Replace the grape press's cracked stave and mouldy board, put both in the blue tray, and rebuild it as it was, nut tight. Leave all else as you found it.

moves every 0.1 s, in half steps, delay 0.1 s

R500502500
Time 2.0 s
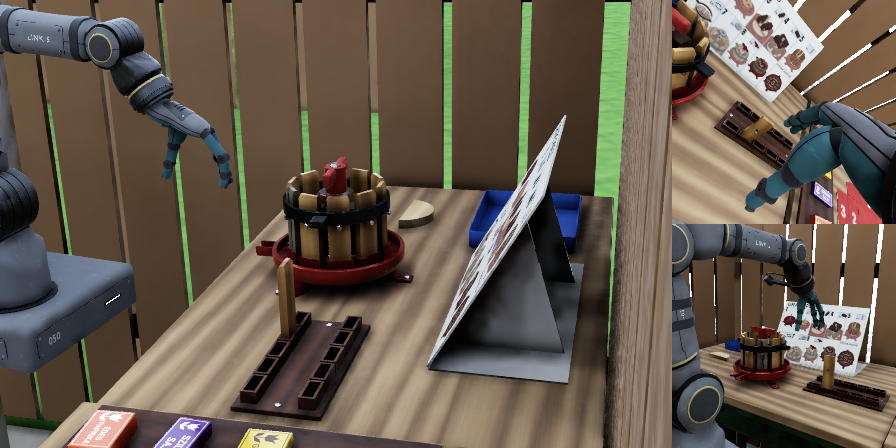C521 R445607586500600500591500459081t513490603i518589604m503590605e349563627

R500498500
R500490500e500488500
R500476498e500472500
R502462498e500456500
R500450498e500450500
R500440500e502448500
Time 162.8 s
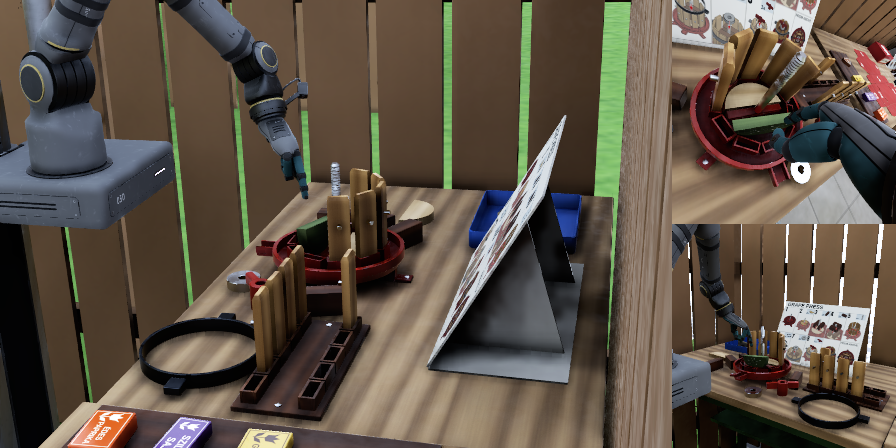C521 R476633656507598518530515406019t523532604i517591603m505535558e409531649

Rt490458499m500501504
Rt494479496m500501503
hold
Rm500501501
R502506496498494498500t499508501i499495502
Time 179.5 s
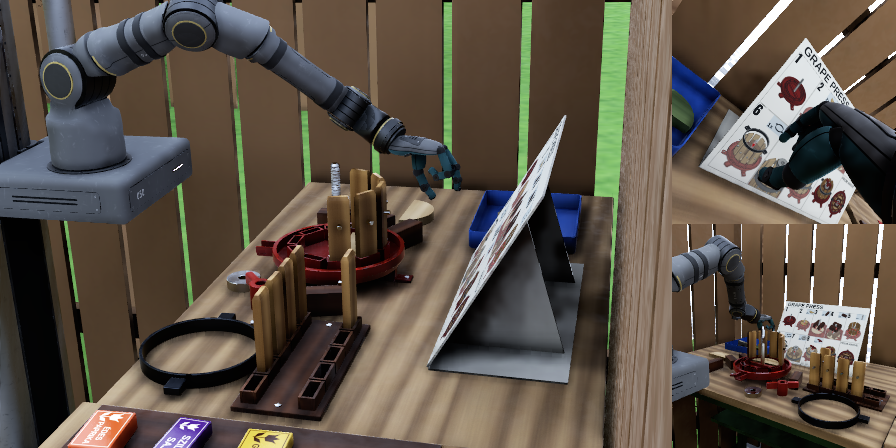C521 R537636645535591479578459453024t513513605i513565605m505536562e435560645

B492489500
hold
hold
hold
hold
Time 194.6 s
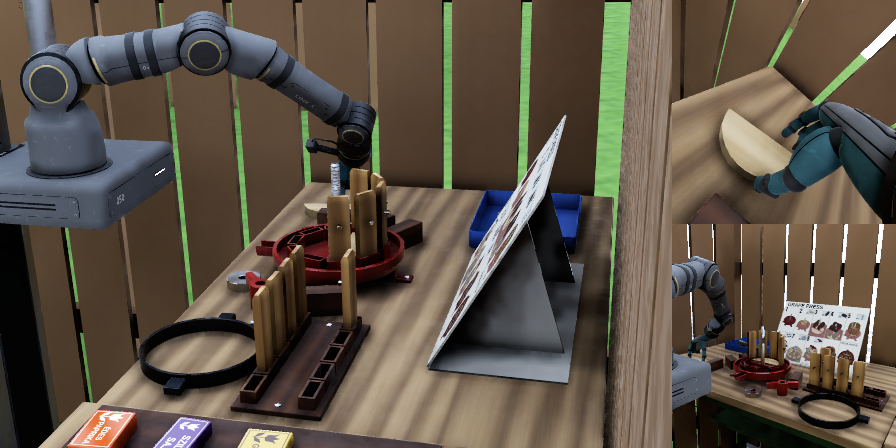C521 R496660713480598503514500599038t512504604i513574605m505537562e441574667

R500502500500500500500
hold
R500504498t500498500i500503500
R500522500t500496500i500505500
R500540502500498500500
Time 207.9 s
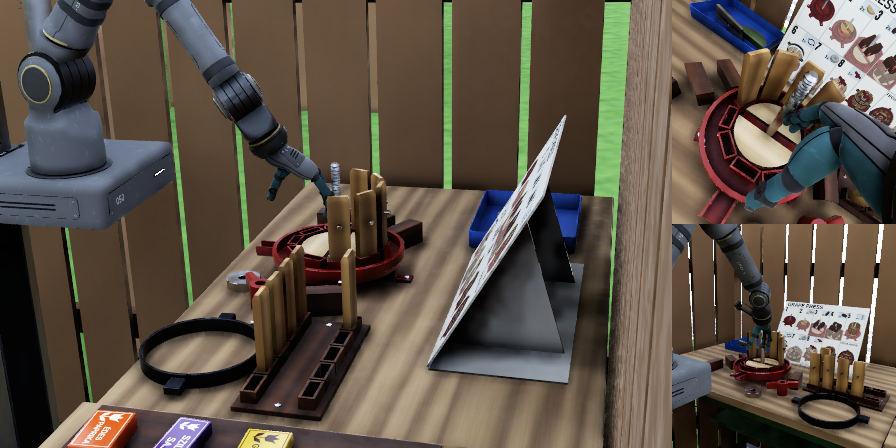C521 R479636638490595531595518476081t513490603i520589604m506589605e410531650

R486502505484460497500t500517501i500485501m500488500
R481504509484456495500t500514501i500487500m500488500
R475508518483456493500t500512500i500489500m500488500
R476512526483456491500t500505500i500495500m500488500
R483518539483456489500t500505500i500495500m500495500
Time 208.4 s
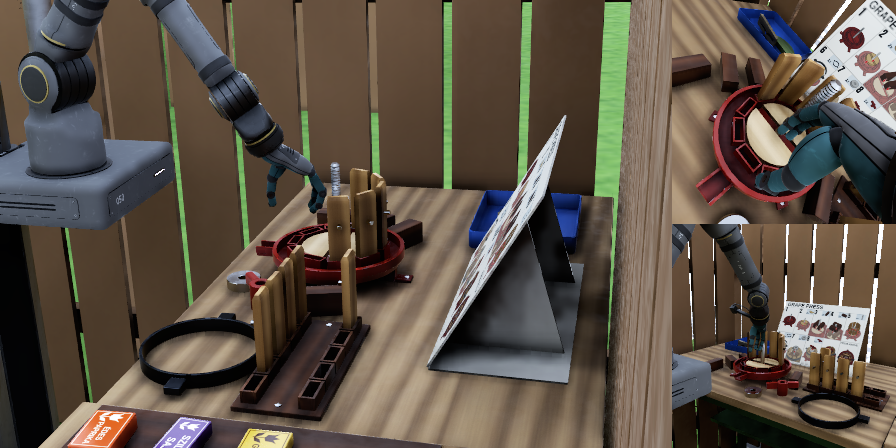C521 R475637640486598515599513505049t513509605i520570605m505572605e407530648

R492524553485456489500m500495500
R503530568485454489500t500504500m500499500
R514534577485454489500t500501500m500498500
R522536587487456489500t500504500i500497500m500497500e529522488
R529536594487456489500t500499500i500499500m500499500e535530485
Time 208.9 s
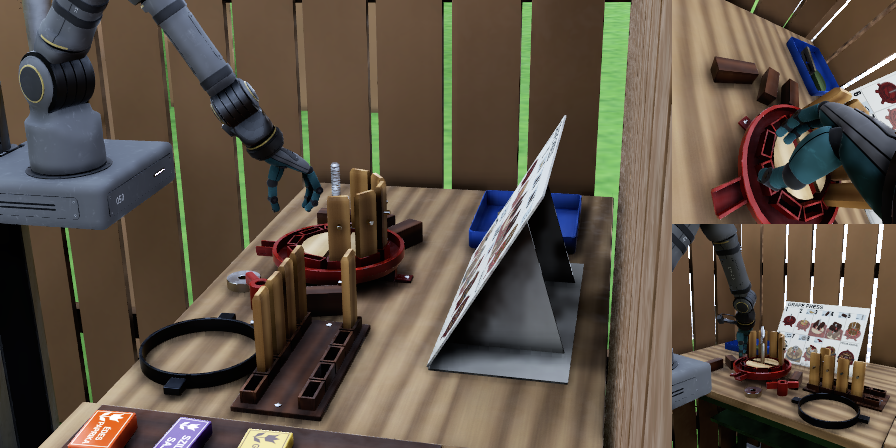C521 R476643654492600499592507538041t513513605i520567605m505567605e409533645

R533536600487456489500t500499500
R537534602487454487500
R539532601489456487500
R537530598489456485500
R533526592489456485500
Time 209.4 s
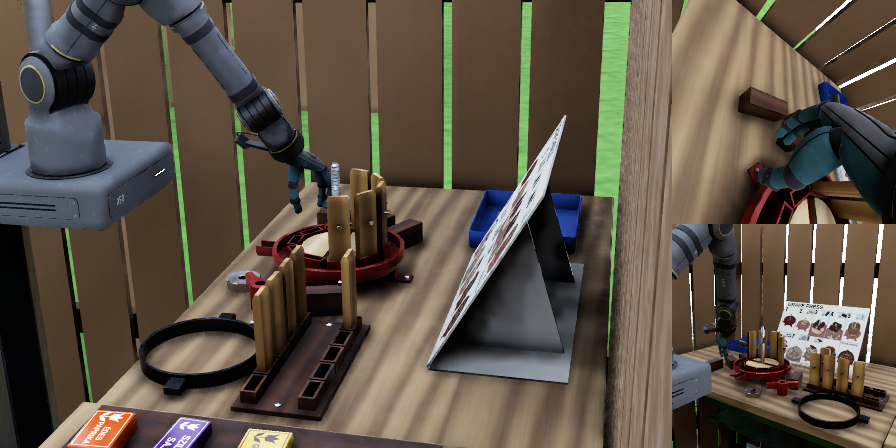C521 R484651676504599489575505566042t513512605i520566605m505567605e419542642

R528522582489456485500
R521518569491456485500
R516516557493456484500
R509514541495454482500
R506514530497456482500
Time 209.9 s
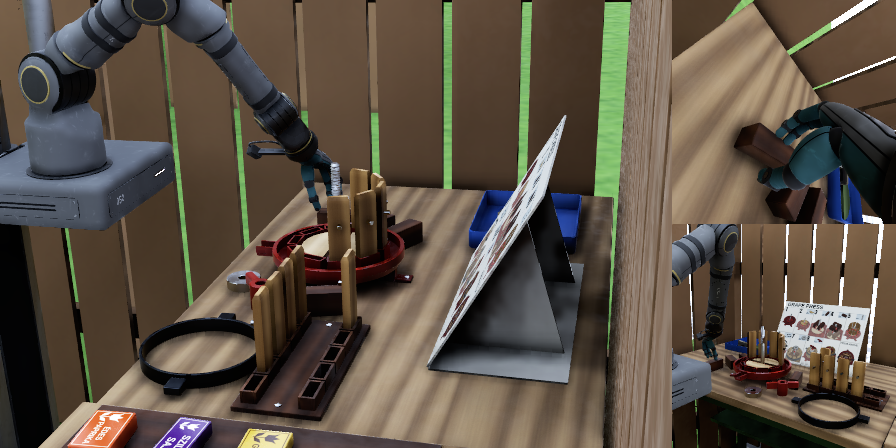C521 R489654691520597486548503587042t513512605i520566605m505567605e427550644

R501514518499458482500
R501512508499464484500
R498508502499476490500
hold
R500502500500496498500
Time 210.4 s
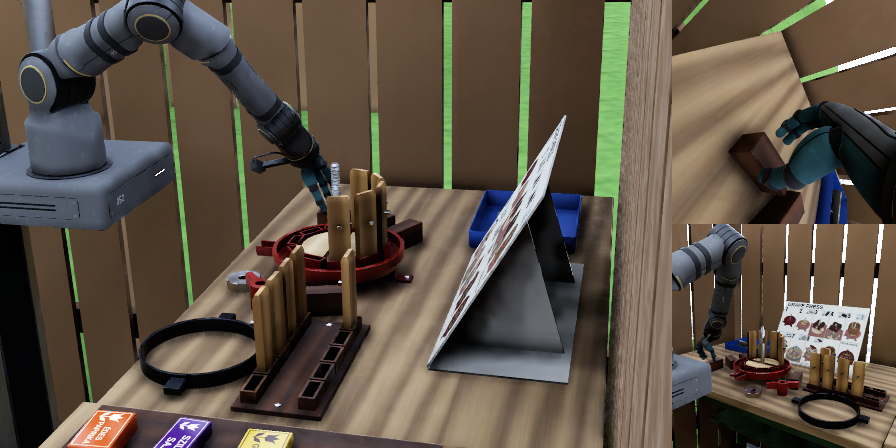C521 R490656694533594491527500596042t513512605i520566605m505567605e428555639

hold
hold
R502516500
R504530502
R504540502
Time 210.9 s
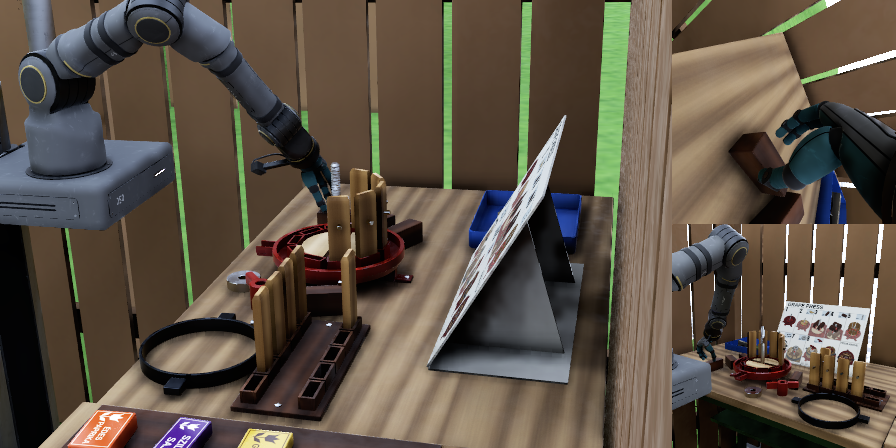C521 R491659694533594491526500597042t513512605i520566605m505567605e429557638

R502538500
R500526500
hold
hold
hold
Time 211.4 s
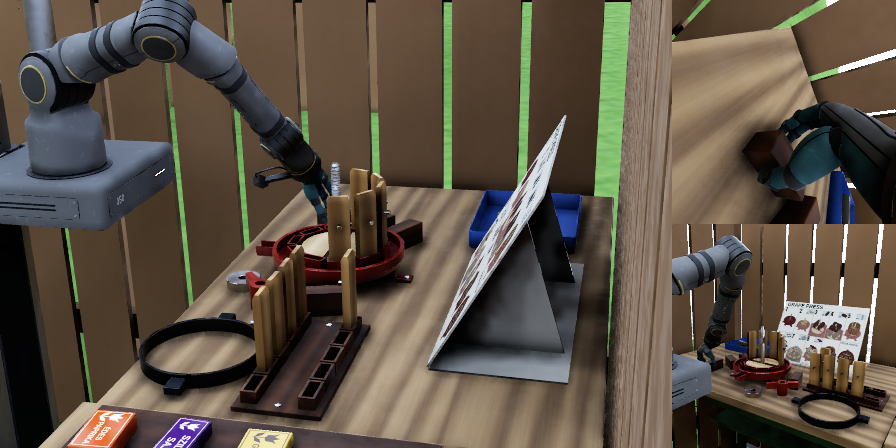C521 R491663694533594491526500597042t513512605i520566605m505567605e430562636

Rt500503500i500497500m500497500
Rt500505500i500495500m500495500
Ri500495500m500495500
Rt500505500i500495500m500495500
Rt500504500i500495500m500495500
Rt500504500i500495500m500494500
Rt500501500i500499500m500499500
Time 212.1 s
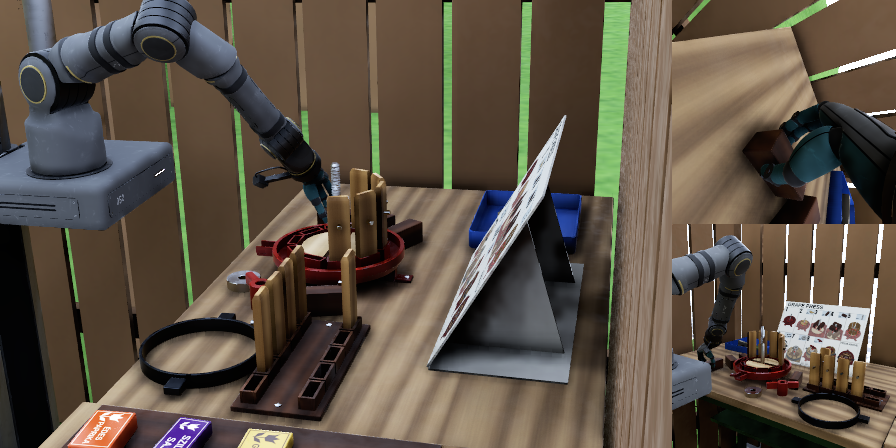C521 R491663694533594491526500597030t513517605i520560606m505560606e430562636

Rt501516496i499493498m500493497
Rt503531489i498486496m499487494
Rt505540481i497480493m499481491
hold
Rt504539481i498479492m499480491
Ri498478492
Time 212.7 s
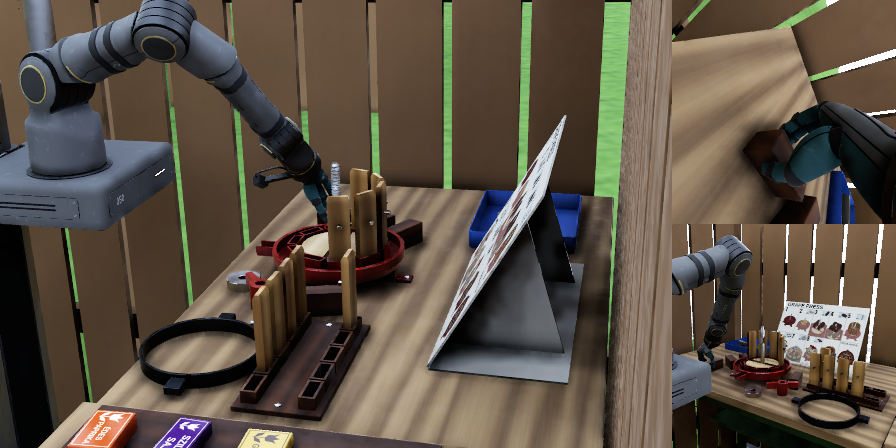C521 R491663694533594491526500597025t513520604i520558605m505558605e430562636

hold
R500498498
R500478494
R495454486
R485436461498500502500e463422513
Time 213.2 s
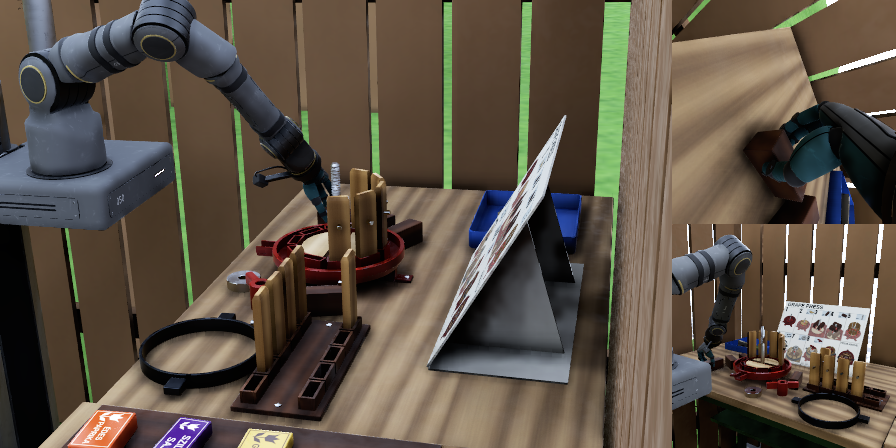C521 R491661694533594491526500597025t513520604i519558605m504558605e429558637

R475430434e446412508
R462436411498500502500
R451446399498500502500
R444458394498500504500
R448466391
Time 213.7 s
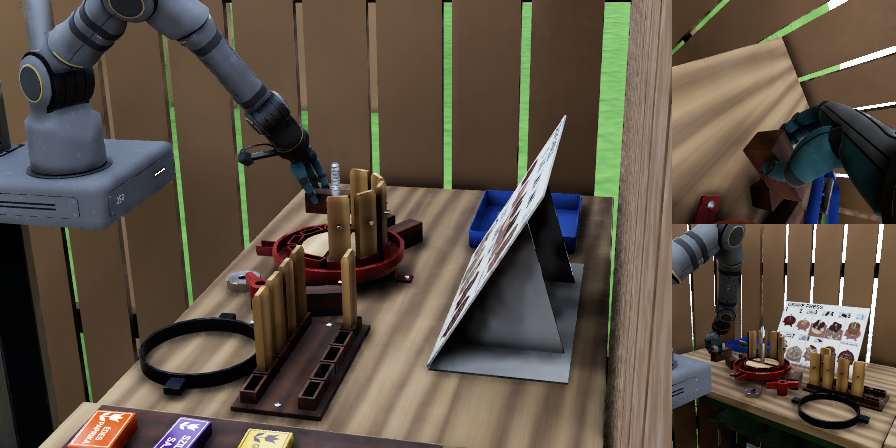C521 R483647678532594490526502597025t513520604i519558605m504558605e415542635

R468476388500502504500
R494488388502502502500
R533504397502502500500
R562518411502502496500
R571524433
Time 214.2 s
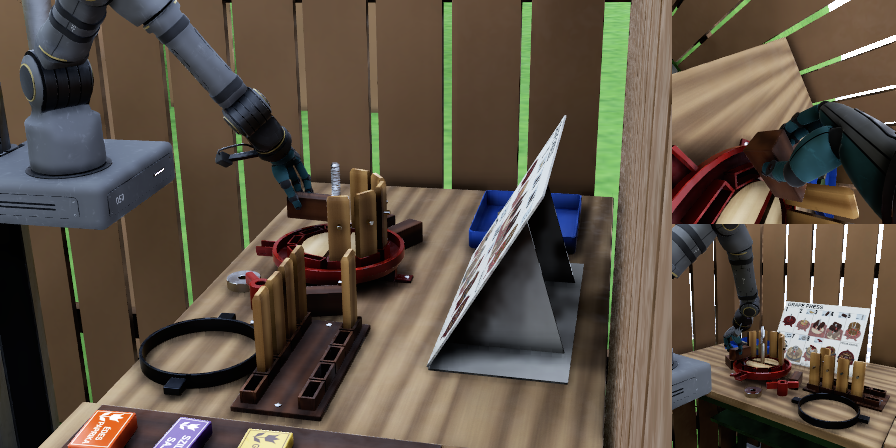C521 R481643654531595490527501596025t513520604i519558605m504558605e410542631

R561522454
R538514475500500498500
hold
hold
hold
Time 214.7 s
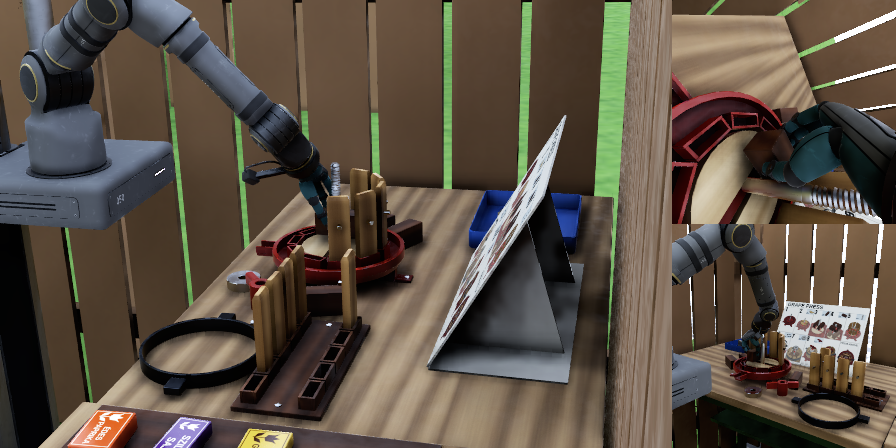C521 R491646646532594491527500596025t513520604i519558605m504558605e415548629

R500508498500496500500
R500514498500492500500
R500514498t503538481
hold
hold
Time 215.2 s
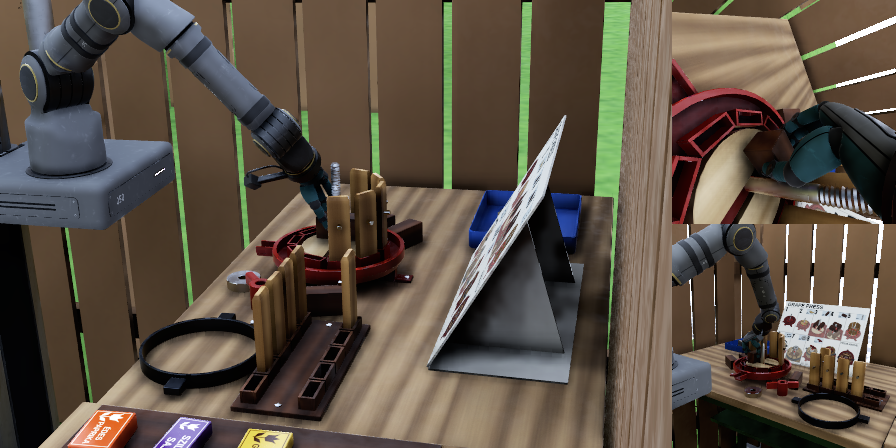C521 R491648646533594492524500597025t512520604i519558605m504558605e416549628

hold
Rt502530488i499483495m500485494
Rt501511498i500494499m500495499
Rt500499500i500501500m500501500
Ri499502500
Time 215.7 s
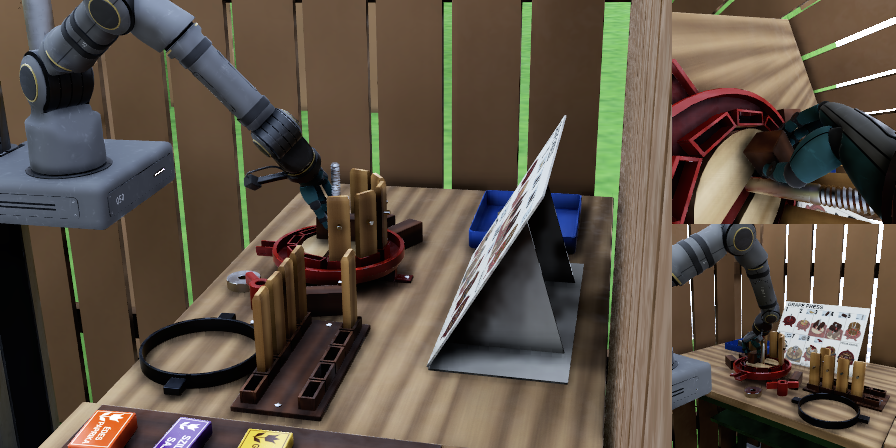C521 R491648646533594492524500597028t511518605i520559605m504559606e416549628

Rt500499500i499502500m500502500
Rt500499500i500502500m500502500
Rt501494500i500505500m500505500
Rt501493500i500507500m500507500
Rt501495500i500504500m501504500
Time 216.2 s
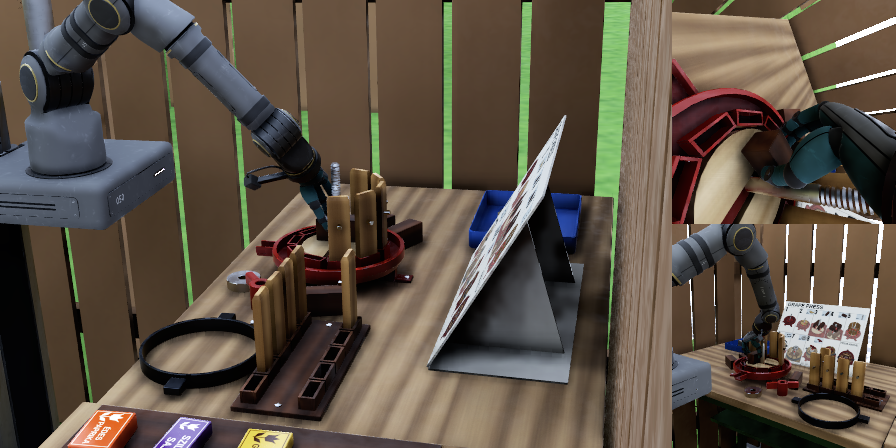C521 R491648646533594492524500597039t512513605i519565606m504565606e416549628

Rt500499500i501501500
Rt500501500
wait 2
R500476500500502502500
R500450500500506502500e486462527
R496422498500518504500
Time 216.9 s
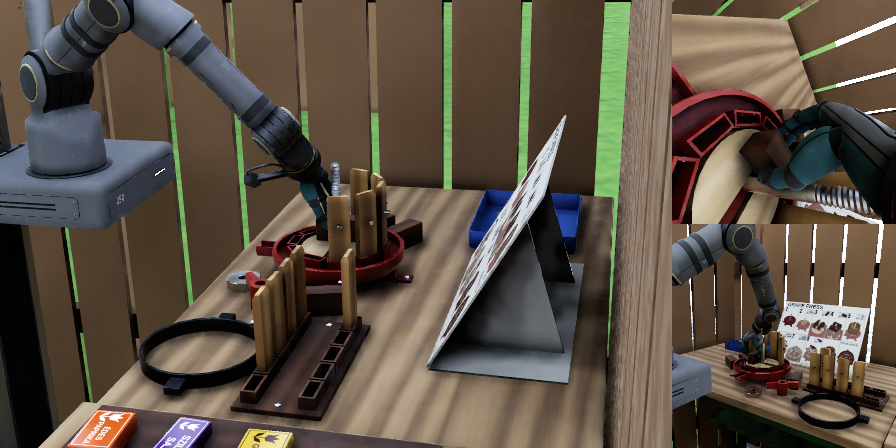C521 R491644646532594491525500597041t512512605i520566606m505567606e415546630

R492414497501532508500
R485420493503542510500
R483436489503546510500
R479454485503546510500
R477466486505546512500
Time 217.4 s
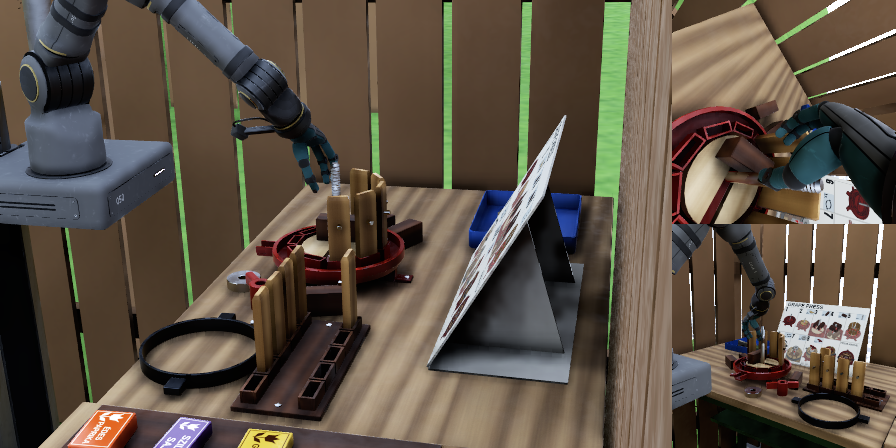C521 R488628644522596484552502585041t512512605i520566606m505567606e406533640

R475474486505546512500
R473482484505546510500
R473488482507544510500
R474492480507544508500
R476494480509546507500
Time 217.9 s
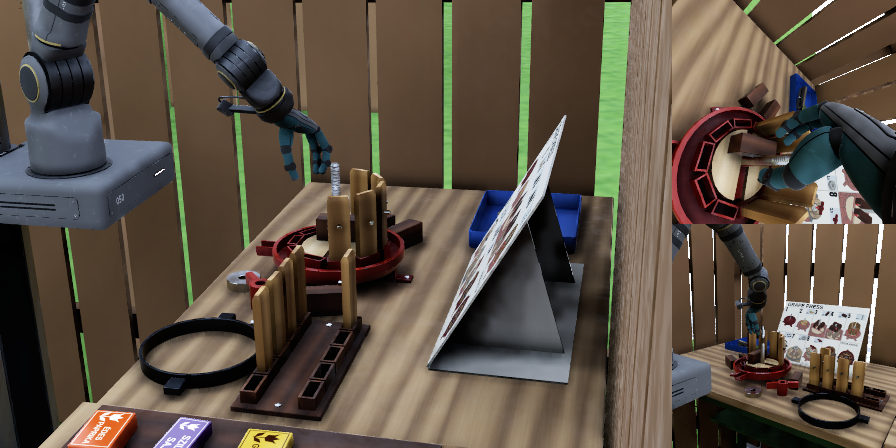C521 R482623640509598483578503562041t512512605i520566606m505567606e400528647

R477496482509546507500
R478500479509546507500
R478500479509544507500
R480502477509546507500
R482502479509546507500
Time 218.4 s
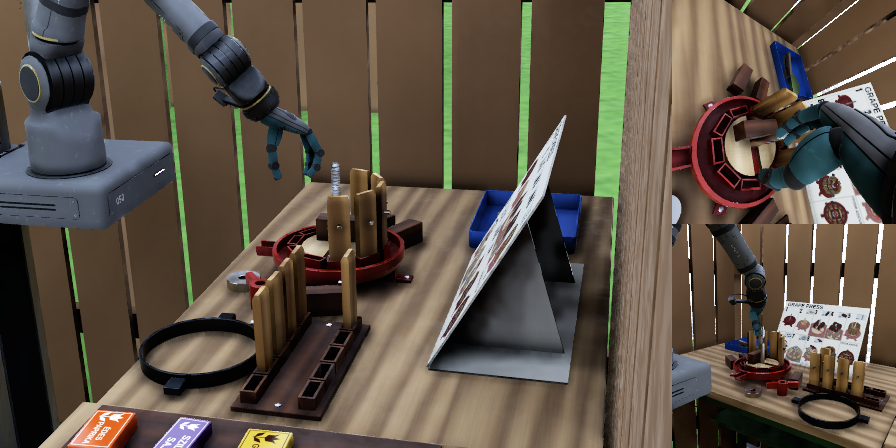C521 R476622636499599489595505531041t512512605i520566606m505567606e396525652

R484504479510546505500
R486506477510544503500
R486508475512544503500
R488508475510546503500
R490510475510546503500
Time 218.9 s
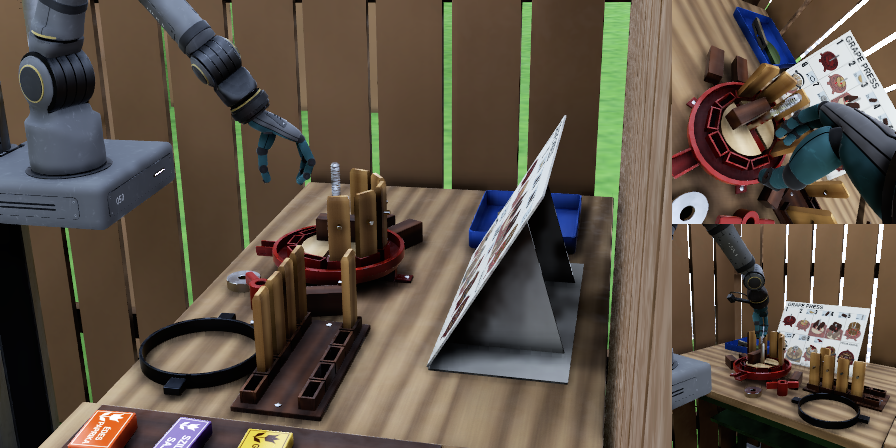C521 R473623631493600499600507497041t512512605i520566606m505567606e396524654

R492512474510546501500
R494514472512546501500
R494516472512546499500
R496518470512546499500
R498520470510544499500
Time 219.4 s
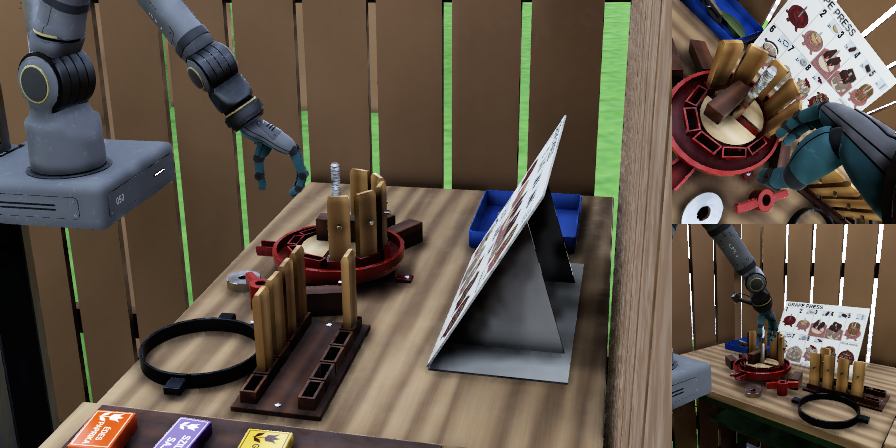C521 R471626626494599510593509464041t512512605i520566606m505567606e398525655

R500524470510544499500
R502526468510546497500
R504530466512546497500
R506532466512546495500
R506538466510546495500
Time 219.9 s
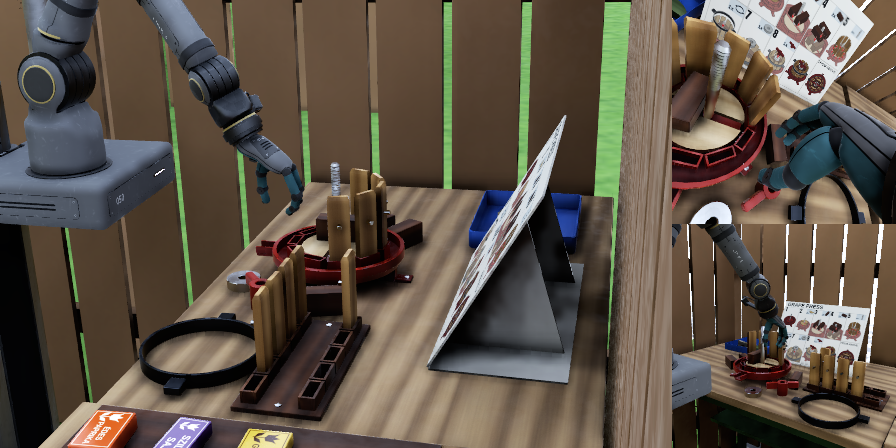C521 R472631619501598520575512435041t512512605i520566606m505567606e404527655

R506542466510546495500
R507546463510546495500
R509548461510546495500
R511552461508546493500
R511556461508546493500
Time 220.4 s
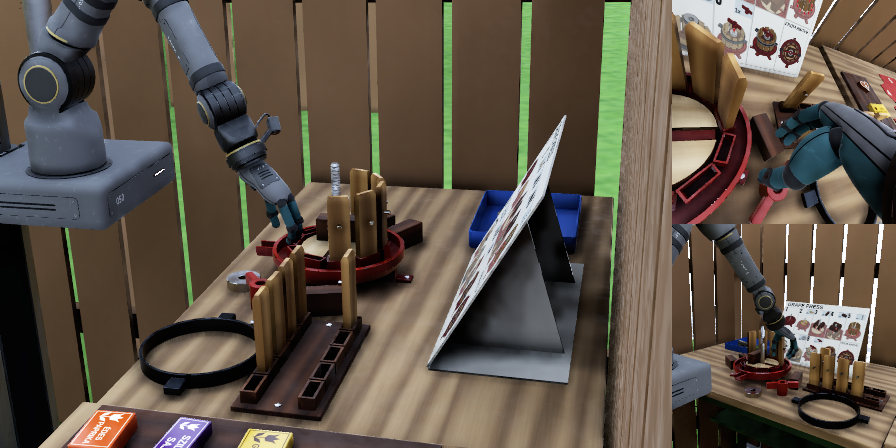C521 R474641611513596525548516414041t512512605i520566606m505567606e414533654

R511558463508544493500
R512558465508546493500
R510556469505546492500
R508554473505546492500
R507544479505542492500
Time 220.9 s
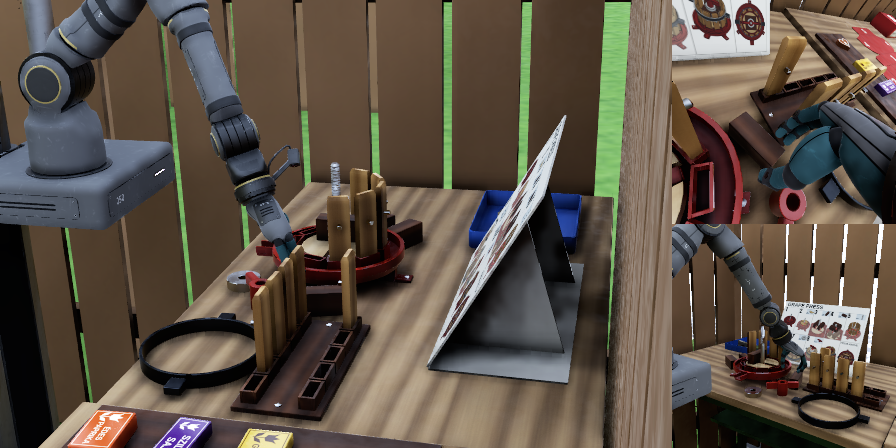C521 R477653604527593523516519403041t512512605i520566606m505567606e425543653

R505532486503538492500
R501518492502526494500
hold
hold
hold
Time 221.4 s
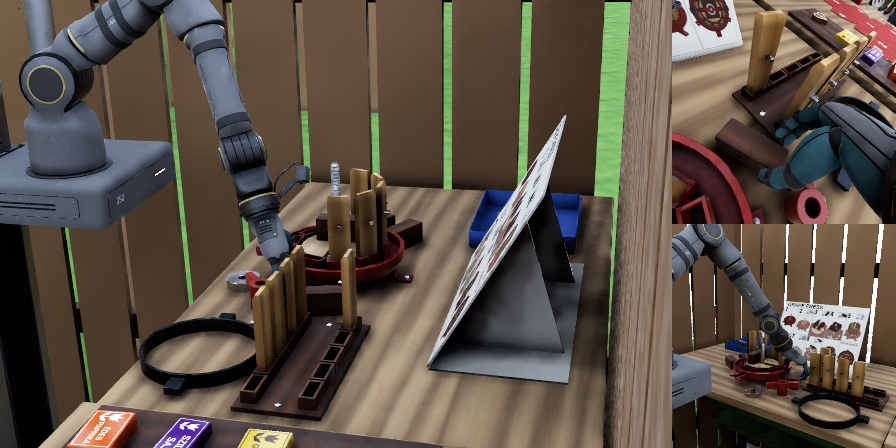C521 R478657602534592520500521402041t512512605i520566606m505567606e430548657

hold
R500516500500498500500
R502528498500494500500
R500538496
R500536498
R500526500
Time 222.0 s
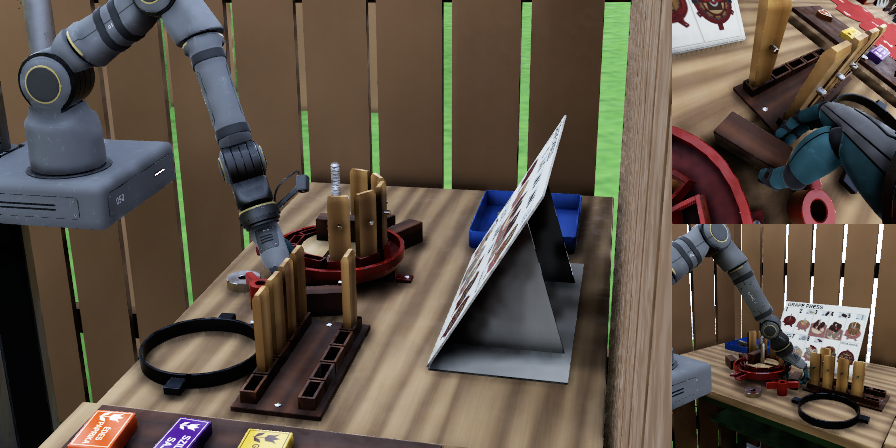C521 R478662601534592520502521402041t512512605i520566606m505567606e430550651

hold
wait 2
Rt500503500i500497500m500497500
Rt500505500i500495500m500494500
Ri500494500
Rt500505500i500494500m500494500
